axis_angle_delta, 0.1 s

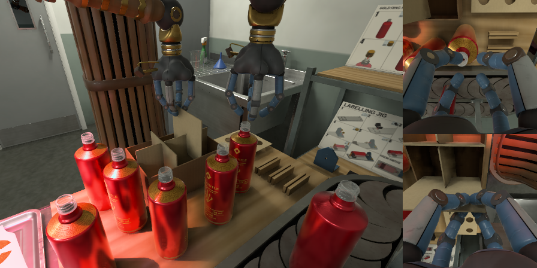R 424 31 241, 2 2 -100, -75 66 0, 4, tips 0 -13 177, 12 0 176, 0 11 177, -12 0 177. L 635 165 287, 0 0 -100, -74 67 0, 42, tips 0 31 179, 30 0 179, 0 -31 179, -31 0 178. Base. Camera 1022 -260 519, -73 48 -49, 54 84 1

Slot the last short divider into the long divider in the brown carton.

right position: -0.1 0.0 -2.0; rotation: -0.22 0.24 0.95 0.1; gripper: 0.0; thumb: -0.1 1.0 -0.6; index: -1.6 0.6 -1.1; middle: 0.2 -1.8 -1.2; ring: 1.8 -0.4 -1.2
left position: 0.0 0.0 0.0; gripper: 4.2; thumb: 0.0 0.0 0.0; index: 0.0 0.0 0.0; middle: 0.0 0.0 0.0; ring: 0.0 0.0 0.0
base: 0.0 0.0 0.0
